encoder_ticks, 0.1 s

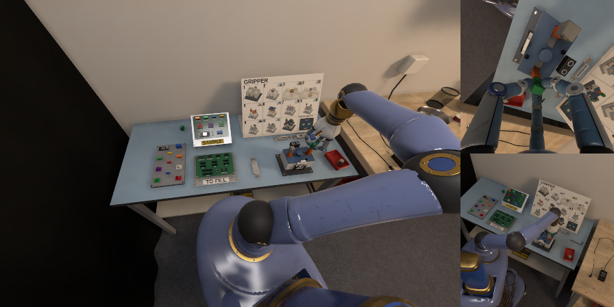R joints -55 -48 -100 104 -48 70 -8, 220 -416 146, 7 -1 -100, 92 -39 7, 16, tips 0 -15 145, 14 9 146, -13 7 146. Torso joints 535. Base. Camera 4 116 699, 51 -28 -81, -48 -88 0
1421,1503,914,3233,1501,2842,1954,16,0,-15,145,14,9,146,-13,7,146,535,0,0,2048

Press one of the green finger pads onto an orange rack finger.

1417,1497,904,3240,1492,2830,1959,13,0,7,131,-17,-8,123,18,-9,122,535,0,0,2048
